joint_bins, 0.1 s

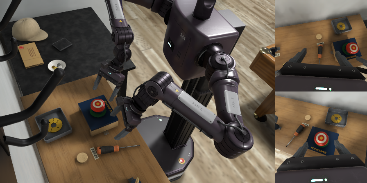R joints 102 28 -107 120 -56 -26 -34, 473 15 170, 49 30 -82, 52 -86 0, 92. L joints 80 69 -71 129 -79 -22 -42, 483 226 217, 53 -8 -85, -15 -99 0, 100. Torso joints 790. Base. Camera 681 708 1047, -32 -57 -76, -93 36 12

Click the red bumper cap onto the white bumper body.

137 132 134 138 120 136 137 240 128 128 128 128 128 128 128 233 128 128 128 128
